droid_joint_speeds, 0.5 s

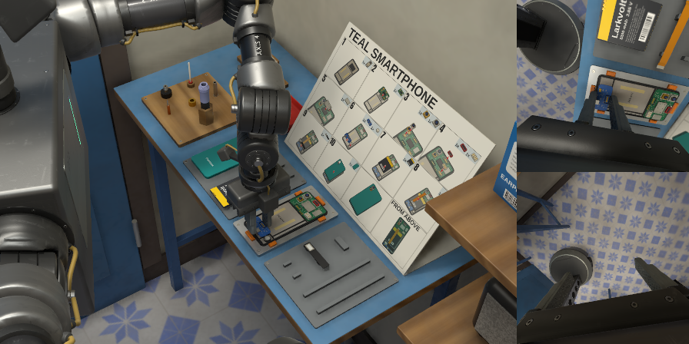R joints -15 121 7 119 -66 22 130, 372 -515 1058, 0 0 -100, 0 -100 0, 110. L joints 92 14 -113 114 -69 -8 120, 422 105 855, 1 -1 -100, 93 36 0, 24. Torso joints 743. Base. Camera 260 -795 1939, 12 69 -72, 98 -19 -1

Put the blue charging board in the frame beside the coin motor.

[0.00, 0.00, 0.00, 0.01, 0.00, 0.00, 0.01, 0.00, -0.01, 0.03, -0.01, 0.02, 0.01, -0.03, -0.01, 0.82, 0.000, 0.000, 0.000, 0.000]
